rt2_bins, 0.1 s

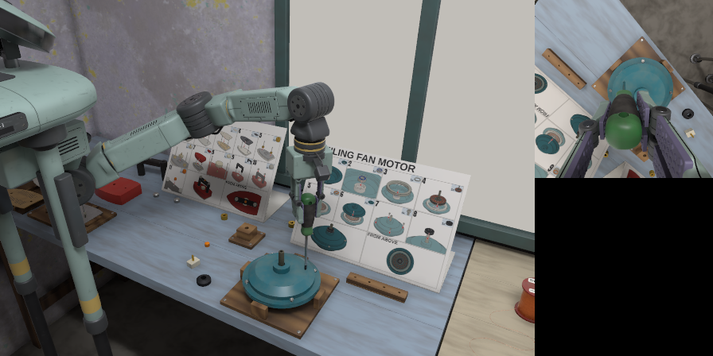R 382 -582 1039, 0 0 -100, -72 69 0, 31. Base. Camera -385 -944 1569, 76 46 -47, 51 -86 -2

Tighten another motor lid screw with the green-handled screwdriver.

0 124 128 128 129 129 168 208 128 128 128
